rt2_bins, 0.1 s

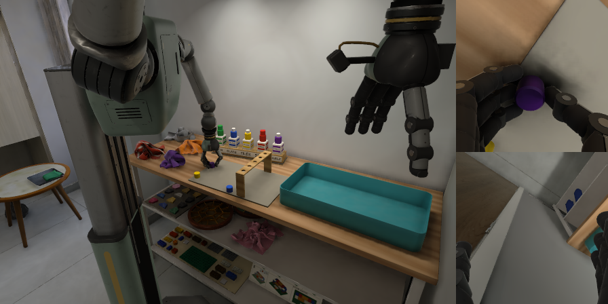R 516 -383 511, 0 0 -100, 0 100 0, 126, tips 0 -75 145, 23 74 147, 0 74 147, -23 74 147. L 174 537 27, 0 0 -100, 100 -7 0, 25, tips 0 20 144, 23 -18 145, 0 -22 147, -23 -16 145. Base. Camera 289 -753 670, -2 91 -41, 100 0 -5

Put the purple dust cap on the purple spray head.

0 128 128 128 128 128 128 0 128 128 128 128 128 128 128 128 128 128 128 128 128 128 129 128 128 128 234 128 128 128 128 128 128 128 128 128 128 128 128 128 128 128
